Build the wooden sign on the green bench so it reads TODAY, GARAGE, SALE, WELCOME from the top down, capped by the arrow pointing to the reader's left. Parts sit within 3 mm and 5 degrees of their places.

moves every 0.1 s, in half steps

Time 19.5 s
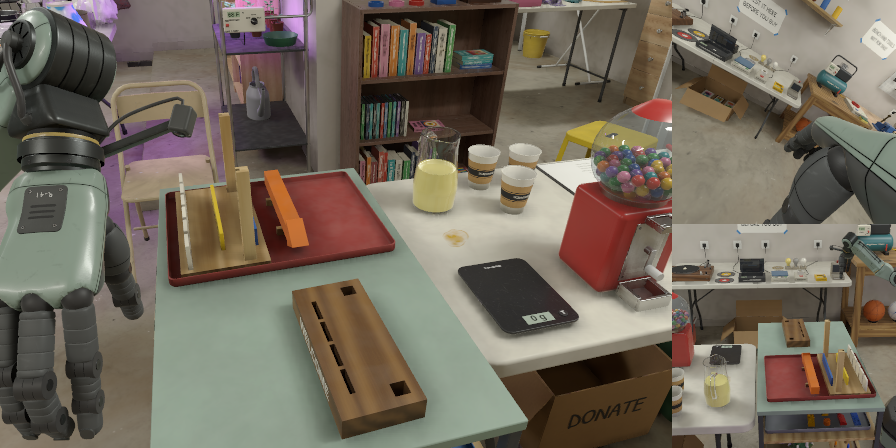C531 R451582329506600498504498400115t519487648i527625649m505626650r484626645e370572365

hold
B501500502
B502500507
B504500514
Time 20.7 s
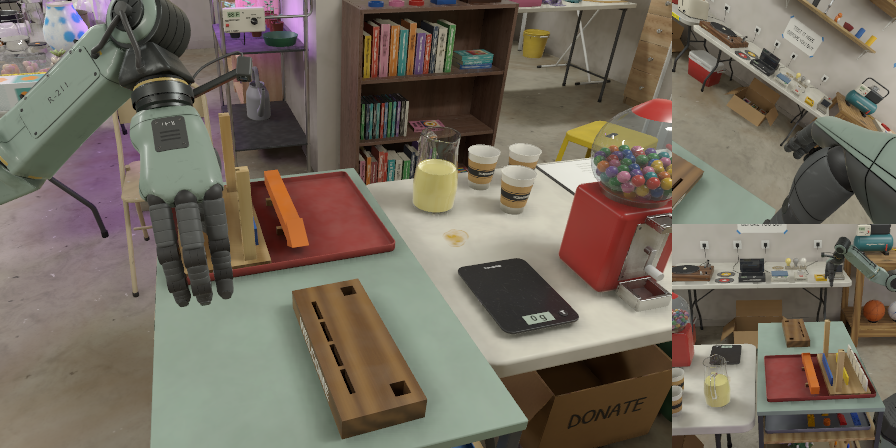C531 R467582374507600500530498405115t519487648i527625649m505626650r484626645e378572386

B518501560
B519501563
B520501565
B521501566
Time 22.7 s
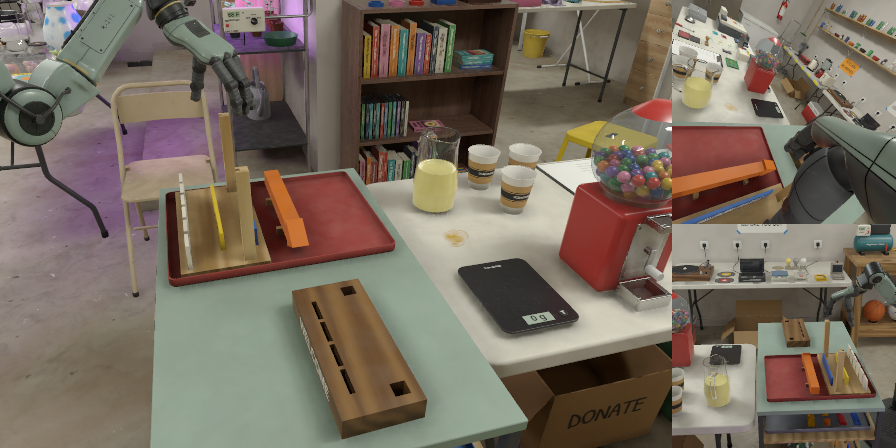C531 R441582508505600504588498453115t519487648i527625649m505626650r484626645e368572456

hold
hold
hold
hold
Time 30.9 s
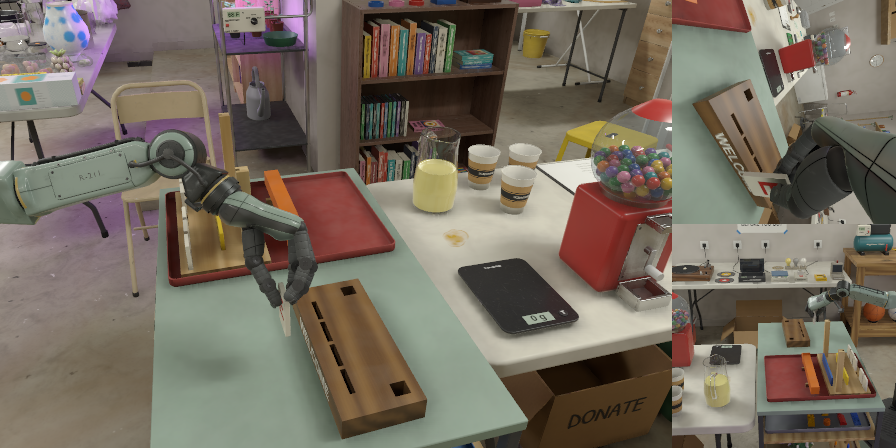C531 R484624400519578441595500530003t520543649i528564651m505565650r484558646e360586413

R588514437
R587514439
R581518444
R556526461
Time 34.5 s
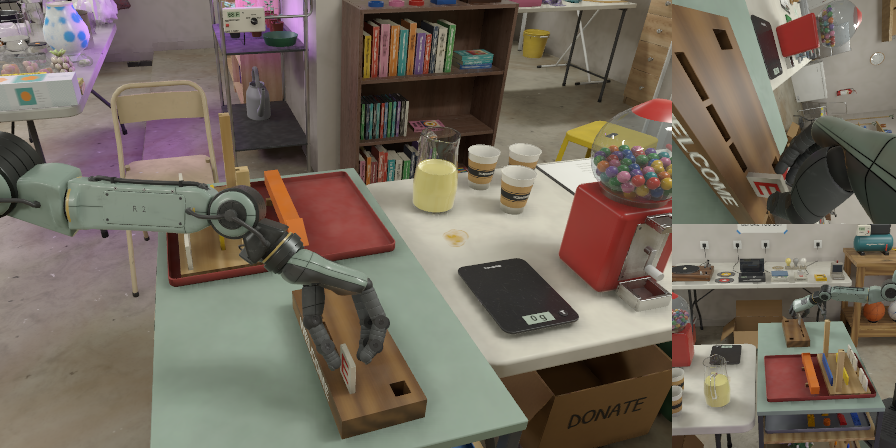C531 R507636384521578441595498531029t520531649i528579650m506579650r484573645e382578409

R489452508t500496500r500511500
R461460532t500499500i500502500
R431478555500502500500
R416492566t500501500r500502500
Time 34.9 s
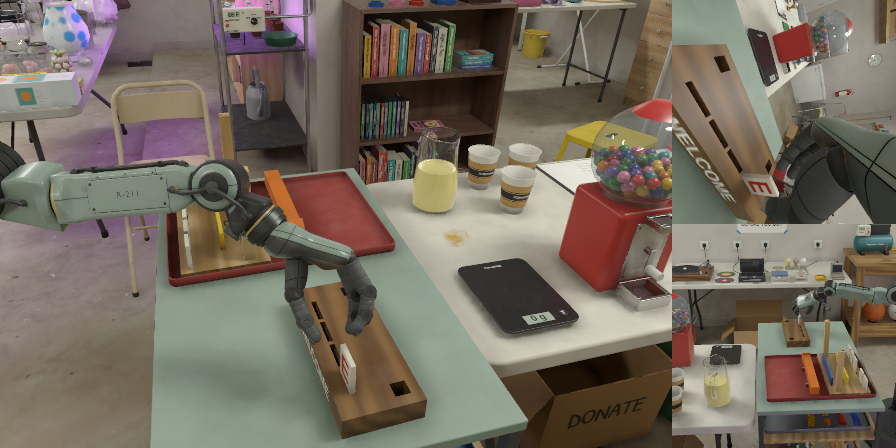C531 R498628391521578441595498531037t519528648i527584650m506584650r484584645e372582411

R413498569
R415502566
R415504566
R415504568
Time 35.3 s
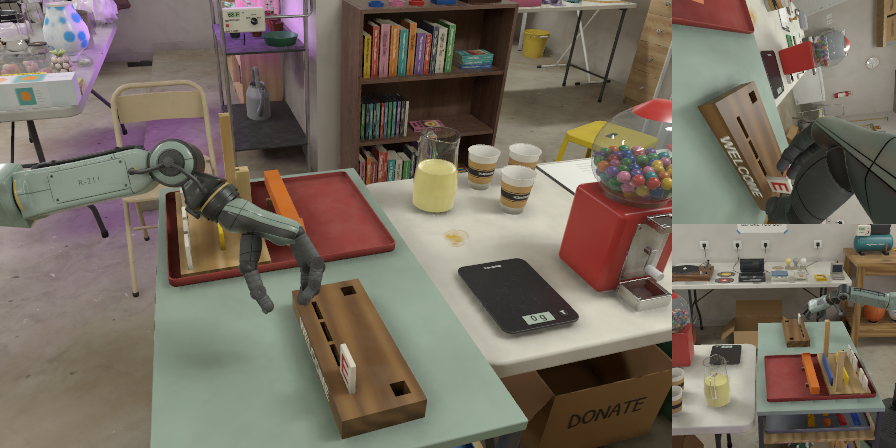C531 R479627406521578441595497531037t520528649i527584650m506584650r484585645e354587414

R413504569
R413502569
R415502568
R415504568
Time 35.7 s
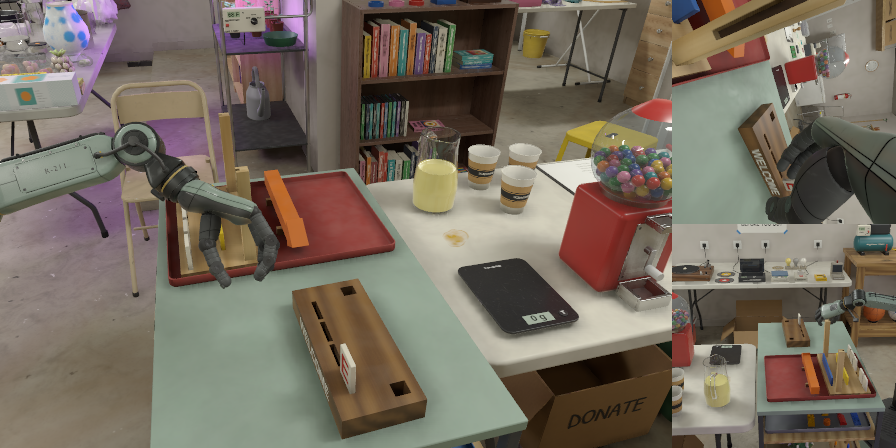C531 R460628421521577440595497531037t520528649i527584650m506584650r484585645e340588412

R417504570
R420502574
R423502577498502502500
R425504581
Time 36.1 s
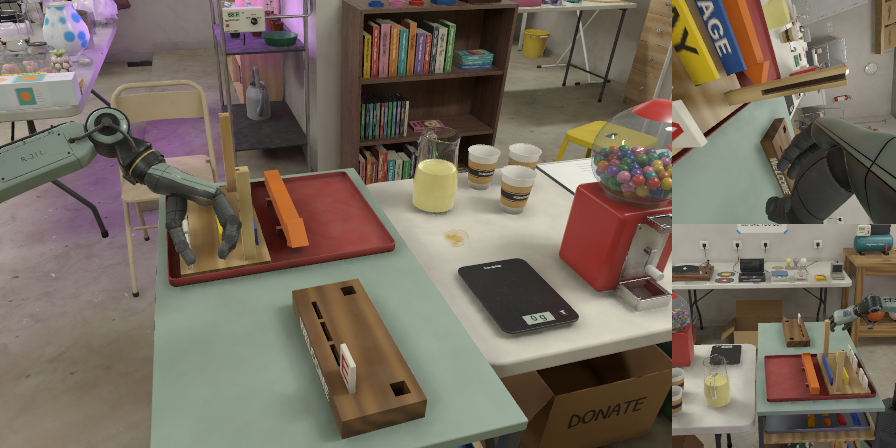C531 R442628437521577440595498531037t520528649i527584650m506584650r484585645e333588408

R432504586
R437502591
R442502594
R449502597
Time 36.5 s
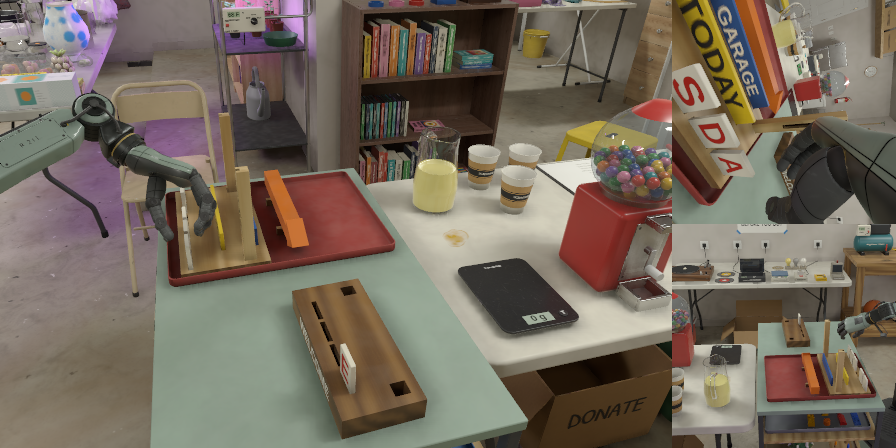C531 R429628454521577440595498530037t520528649i527584650m506584650r484585645e336588410

R456502602
R460502605501502504500
R464502606
R471502607
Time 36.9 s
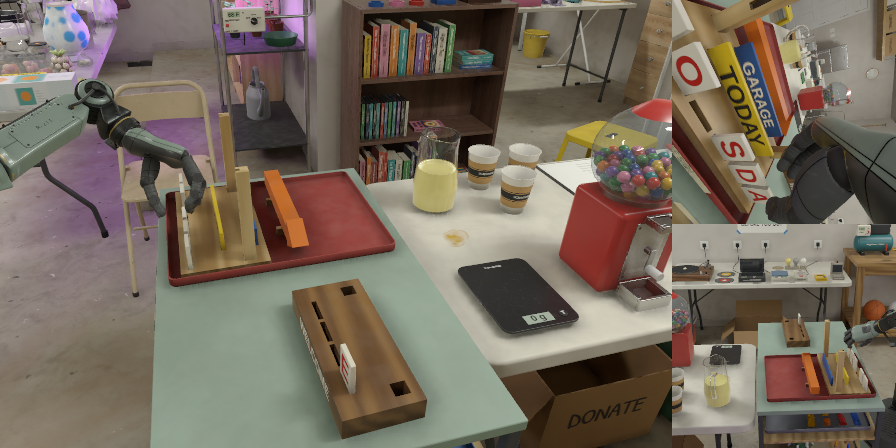C531 R418628479520577439595499530037t520528649i527584650m506584650r484585645e343587423

R475502608
R477500608
R477500608
R477500608
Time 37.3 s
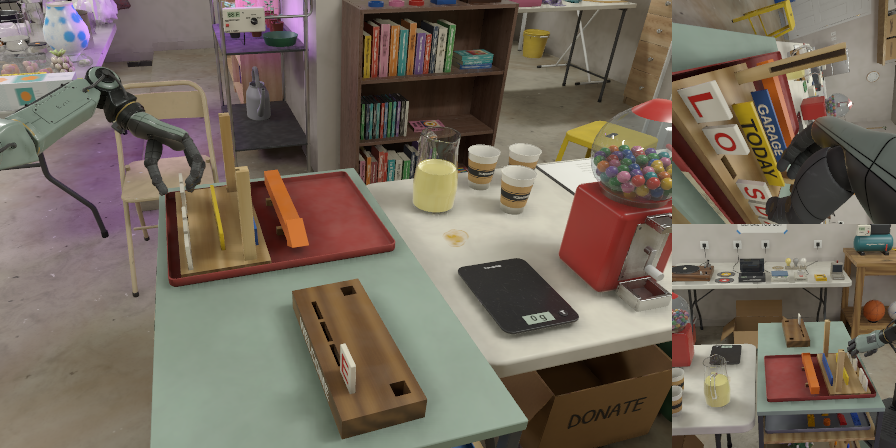C531 R413629503520577439596499530037t520528649i527584650m506584650r484585645e347582444

R475500606500500502500
R476500602
R479500595
R483506574
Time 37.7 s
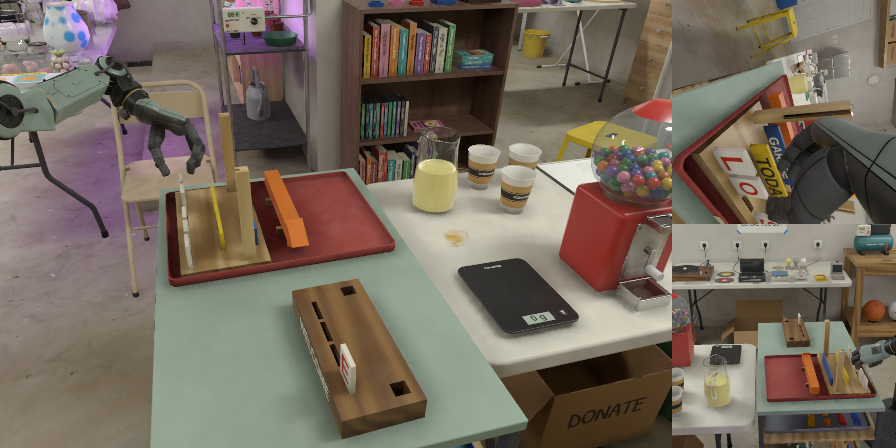C531 R407629525519576438596500529037t520528649i527584650m506584650r484585645e349572465

R487514551
R495514527
hold
hold
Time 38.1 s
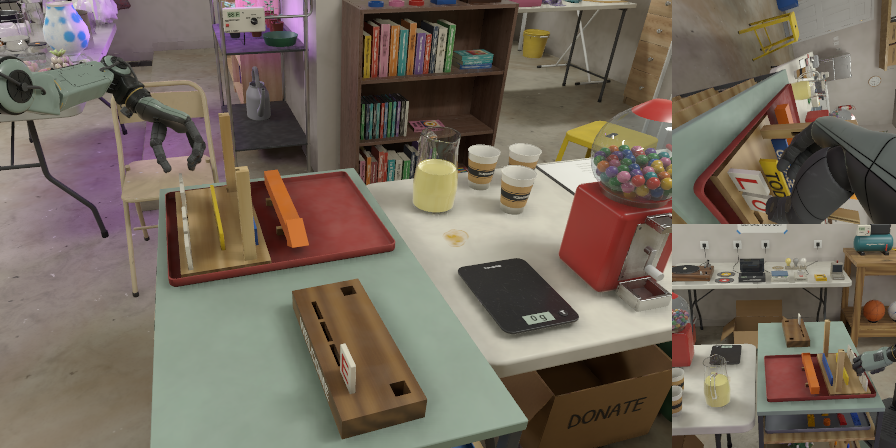C531 R406631533519577438596500529037t520528649i527584650m506584650r484585645e350566473

R500500500
hold
hold
R500522500t500501500m500499500r500499500
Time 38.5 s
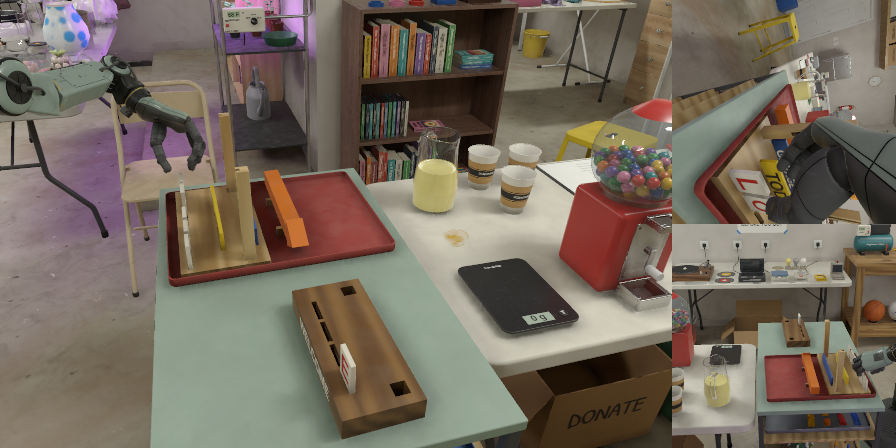C531 R406632533519577439596500530037t520528649i527584650m506584650r484585645e350566473

R500542500t500504500i500496500m500496500r500496500
R500548500t500505500m500495500r500495500
R500542500i500495500m500495500r500495500
R500524500t500504500i500495500m499495500r500495500
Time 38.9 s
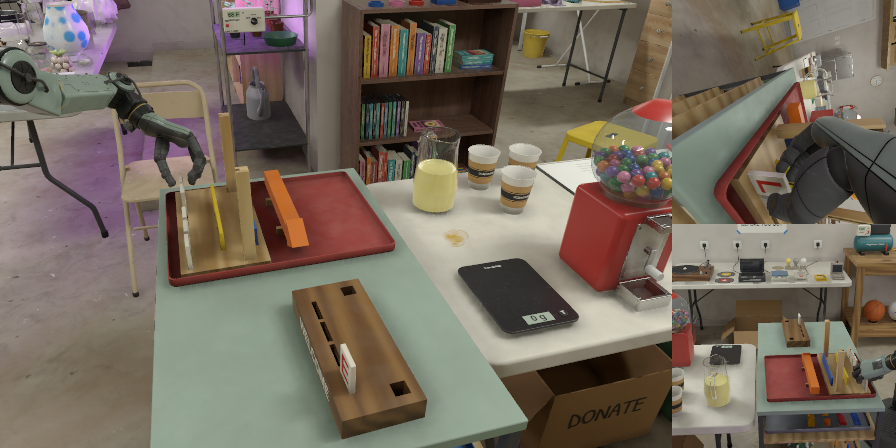C531 R406641533519577439596500529027t520533649i527579650m506579650r484579645e350563477

Rt500504500i500495500m499495500r500495500
Rt500504500i500495500m500495500r500495500
Rt500504500i500495500m500495500r500495500
Rt500504500i500495500m500495500r500495500
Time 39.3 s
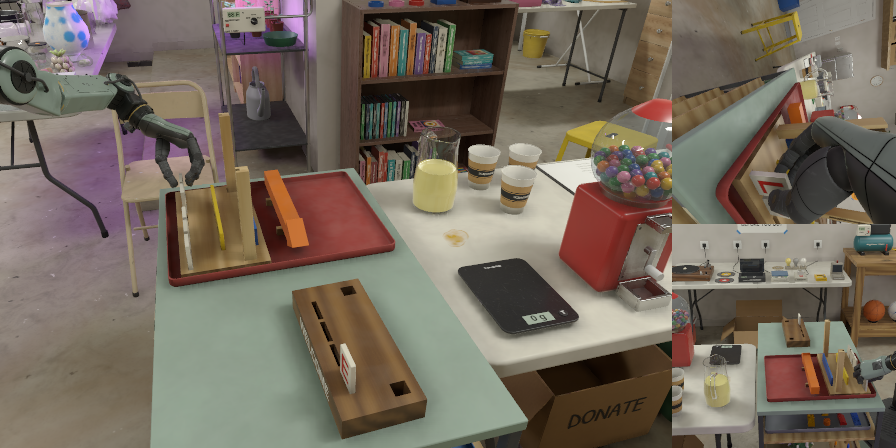C531 R406642533519577439596500530016t520538649i527573650m505572650r484573645e350563477

Rt500504500i500495500m500495500r500495500
Rt500504500i500495500m500495500r500495500
Rt499504500i500495500m500495500r500495500
Rt499504500i500495500m500495500r500495500
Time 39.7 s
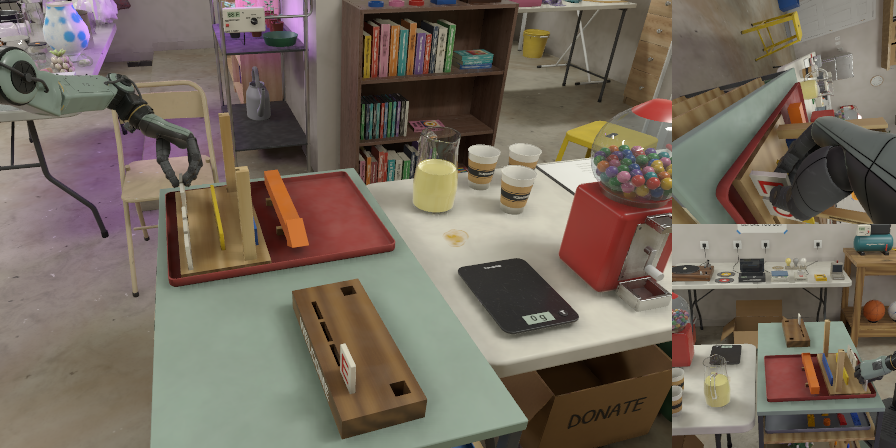C531 R406642533519577439596500530007t520542649i527568650m505567650r484568645e350563477

Rt499500500i500494500m500498500r500495500
Rt500504499i500498499m500499499r500495500
Rt501510497i500496498m500498498
Rt502517495i500494497m501496498
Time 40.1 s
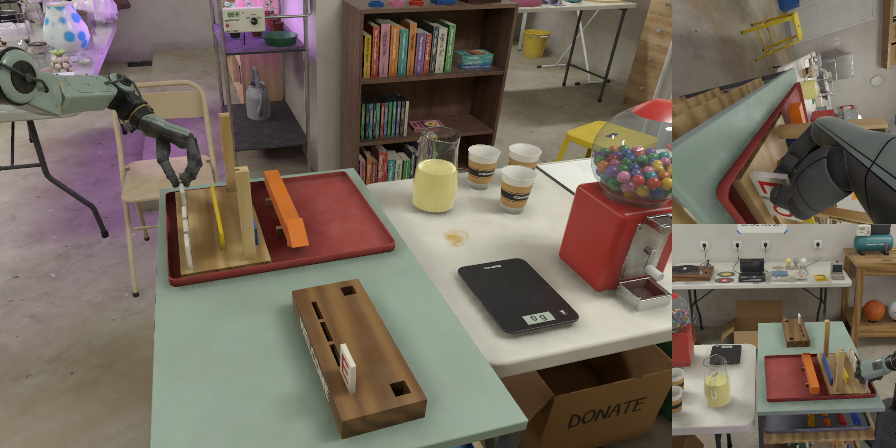C531 R406642533519577439596500530004t520543649i527566650m505566650r484561646e350563477

Rt502516495i499492497
R500496500i499491497m501494498r500499500
R500490500
R500482500r500499500
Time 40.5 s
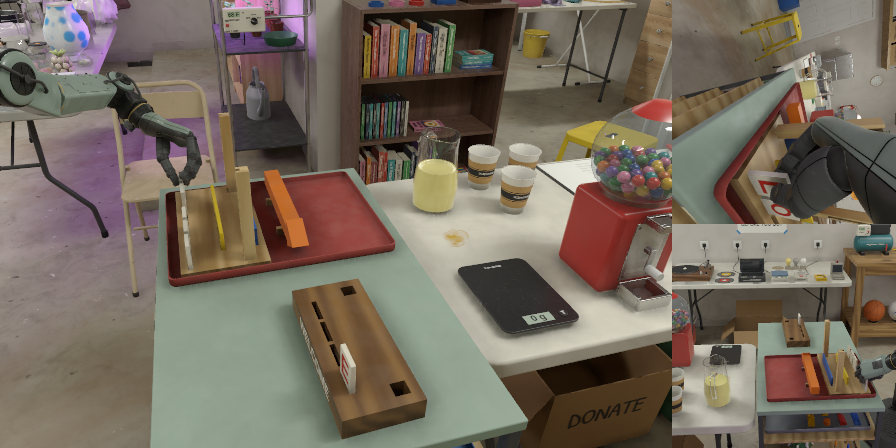C531 R406640533519577439596500530003t520544649i527566650m506566650r484560646e350563476

R500474500
R500470500
R500470500
R500482500
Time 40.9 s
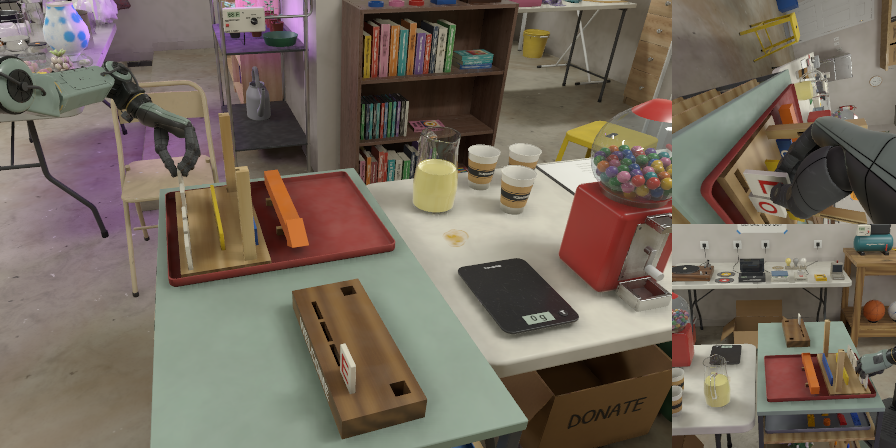C531 R406634533519577439596500530003t520544649i527566650m506565650r484560645e350566474

R500494500
R500498500
hold
hold
R484486489
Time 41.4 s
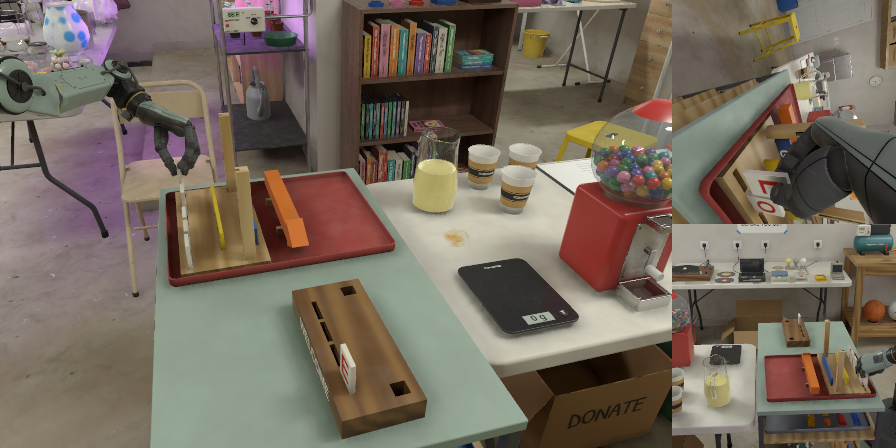C531 R405634533519577439596500530003t520544649i527566650m506565650r484560645e350566474

R469474475
R479474453
R496476434
R508480421498500500500
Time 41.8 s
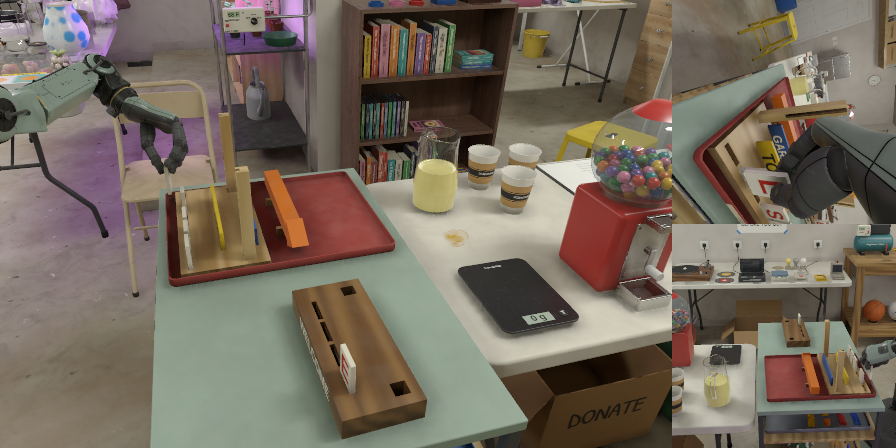C531 R402627521519577440595500530003t520544649i527566650m506565650r484560645e346575461

R520482411
R527484404498498500500
R528484399
R528484397
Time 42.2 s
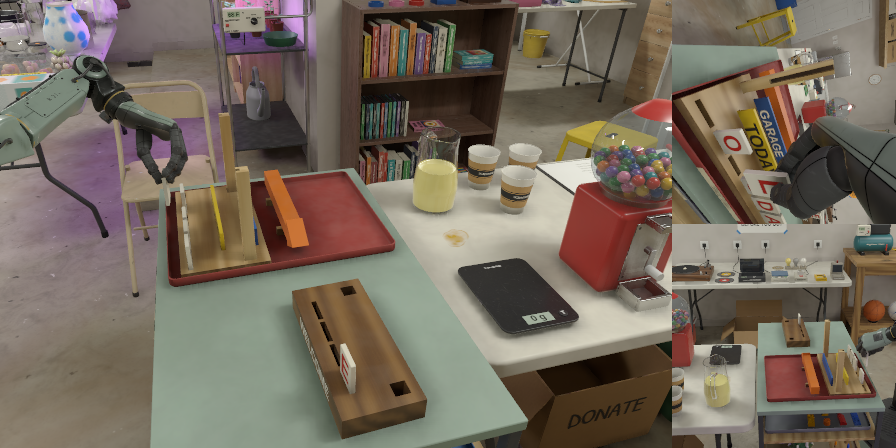C531 R407624500520578440595500531003t520544649i527566650m506565650r484560645e345583442

R530484399498500498500
R535486400498498498500
R539488403
R544490405
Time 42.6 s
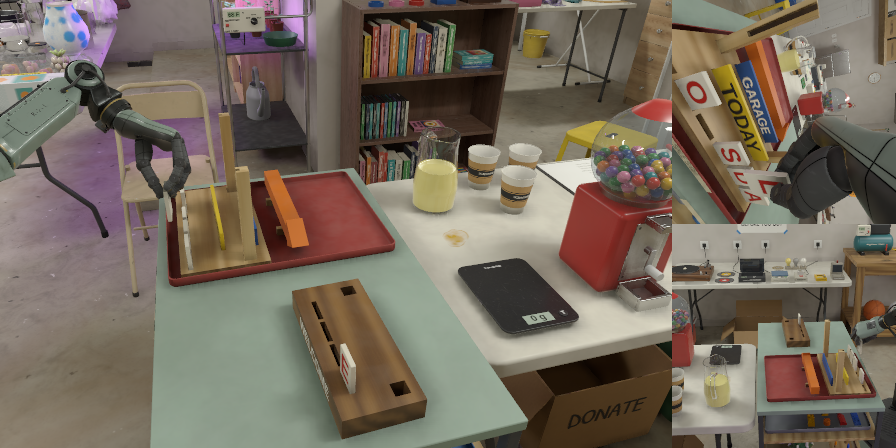C531 R416621478520578440595500532003t520544649i527566650m506565650r484560645e342587424

R549492410498498498500
R553494413
R558496414
R562500417498498498500
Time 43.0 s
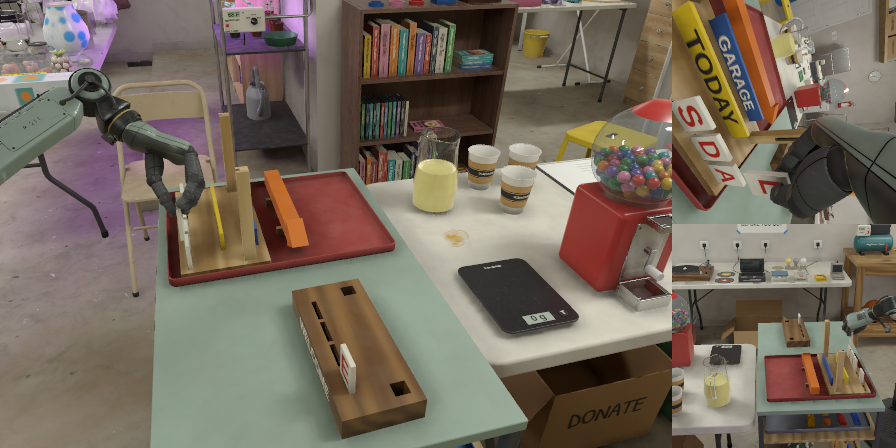C531 R426619461521577440594500533003t520544649i527566650m506565650r484560645e339588413

R567502421
R570502424
R574506428500498498500
R577508431
